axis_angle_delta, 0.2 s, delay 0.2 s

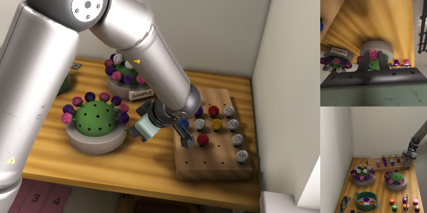R 459 -179 110, 38 48 -79, -88 45 -14, 24. Camera -218 -307 736, 78 9 -62, 14 -99 4

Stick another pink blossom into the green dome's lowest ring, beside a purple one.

position: 0.5 3.2 -1.1; rotation: 0.92 -0.36 -0.14 10.8; gripper: 1.9
